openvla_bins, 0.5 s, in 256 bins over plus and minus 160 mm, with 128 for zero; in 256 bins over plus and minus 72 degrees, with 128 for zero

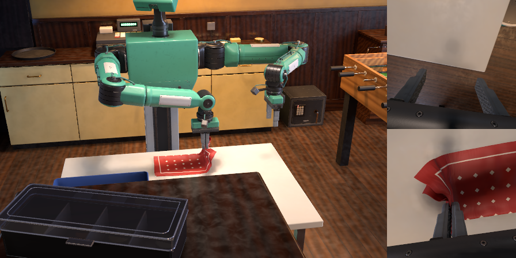R 49 71 1913, 1 90 43, -99 7 -12, 3. L 339 -40 1943, 1 91 41, -16 -41 90, 80. Base. Camera 954, -1 -91 -42

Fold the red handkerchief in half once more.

46 130 114 128 128 128 12 128 128 128 128 128 128 185 128 128 128
